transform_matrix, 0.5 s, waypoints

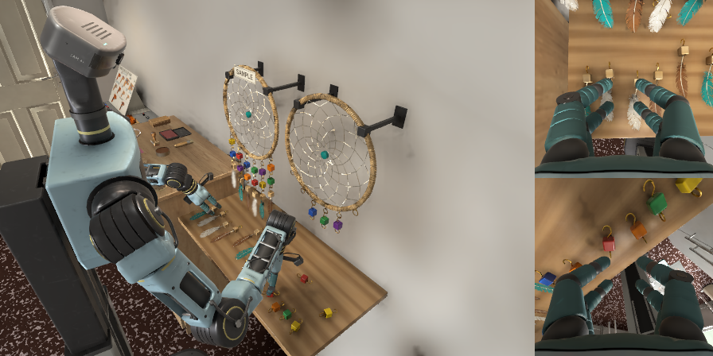R 375 -118 74, -24 0 -97, -50 -86 12, 34, tips 19 -25 131, 19 25 131, -19 25 131, -19 -25 131. L 348 286 98, 53 10 -84, 15 -99 -2, 29, tips 19 23 131, 19 -23 131, -19 -22 131, -19 22 131. Base. Camera 100 -715 874, 37 76 -54, 90 -44 -1
right matrix: 0.834 -0.497 -0.240 0.375 -0.512 -0.859 0.002 -0.118 -0.207 0.122 -0.971 0.074; gripper: 0.034; thumb: 0.019 -0.025 0.131; index: 0.019 0.025 0.131; middle: -0.019 0.025 0.131; ring: -0.019 -0.025 0.131
left matrix: 0.834 0.153 0.530 0.348 0.120 -0.988 0.096 0.286 0.539 -0.016 -0.842 0.098; gripper: 0.029; thumb: 0.019 0.023 0.131; index: 0.019 -0.023 0.131; middle: -0.019 -0.022 0.131; ring: -0.019 0.022 0.131
base: 0.000 0.000 0.000

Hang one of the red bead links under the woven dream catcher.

right matrix: 0.834 -0.497 -0.239 0.377 -0.512 -0.859 0.002 -0.117 -0.206 0.120 -0.971 0.044; gripper: 0.033
left matrix: 0.834 0.153 0.531 0.348 0.119 -0.988 0.097 0.286 0.539 -0.018 -0.842 0.098; thumb: 0.019 0.022 0.132; middle: -0.019 -0.023 0.131; ring: -0.019 0.023 0.131
